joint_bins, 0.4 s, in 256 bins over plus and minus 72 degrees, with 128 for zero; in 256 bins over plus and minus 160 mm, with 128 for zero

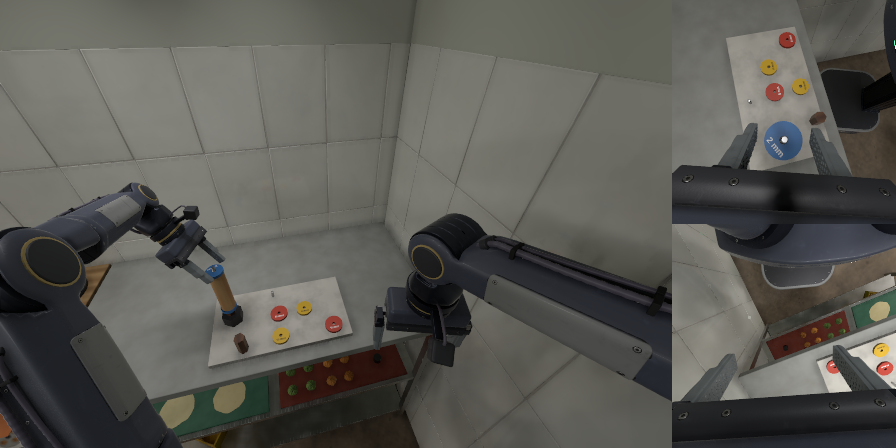R joints -41 1 -4 112 -16 79 42, 295 -106 1121, 0 0 -100, 0 100 0, 110. L joints 22 28 -4 71 13 86 63, 487 351 1062, 0 -53 -85, -100 0 0, 60. Torso joints 533. Base. Camera 58 8 1560, 78 6 -62, 8 -100 0

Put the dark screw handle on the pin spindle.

128 128 128 128 128 128 128 255 121 120 128 131 122 132 132 100 128 128 128 128
